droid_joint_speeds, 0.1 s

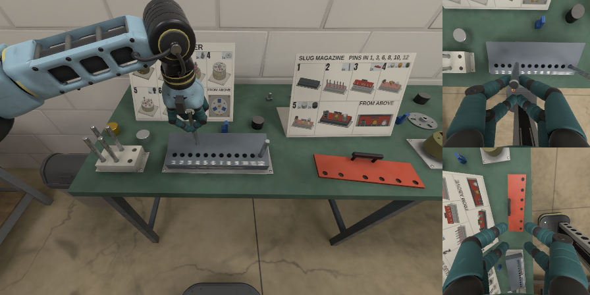R joints 139 68 -116 72 -81 110 7, 459 -503 346, 8 -1 -100, -99 10 -9, 26, tips 19 -21 131, 19 21 131, -19 21 131, -19 -21 131. L joints 102 31 -85 101 -89 95 -21, 484 76 234, 20 0 -98, -1 -100 0, 7, tips 18 9 130, 19 -14 131, -19 -4 130, -19 6 130. Torso joints 739. Base. Head 0 50. Camera 131 -2 555, 64 0 -77, 0 -100 0

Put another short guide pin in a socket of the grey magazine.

[0.00, 0.00, 0.00, 0.00, 0.00, 0.00, 0.00, 0.76, 0.000, 0.000, 0.000, 0.000, 0.000, 0.000, 0.000, 0.000, 0.000, 0.000, 0.000, 0.000, 0.02, -0.67, -0.05, -0.18, -0.17, -0.07, 0.44, 1.00, 0.000, 0.000, 0.000, 0.000, 0.000, 0.000, 0.000, 0.000, 0.000, 0.000, 0.000, 0.000, 0.000, 0.000, 0.000, 0.00, 0.00, 0.00]
